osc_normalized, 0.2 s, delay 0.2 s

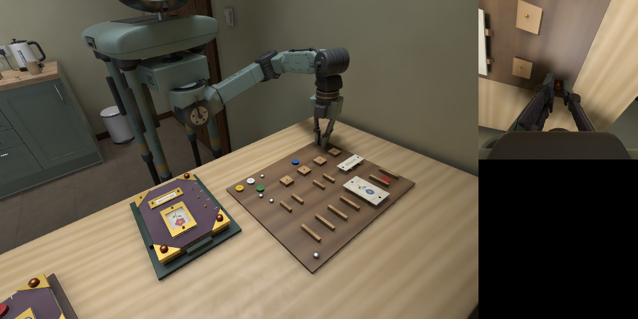R 625 239 887, -1 0 -100, -98 -21 1, 13. Base. Camera 1003 -375 1324, -66 48 -58, 64 76 -10

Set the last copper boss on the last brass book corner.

[-0.029, -0.108, 0.108, 0.000, 0.000, 0.000, 1.00, 0.000, 0.000, 0.000]
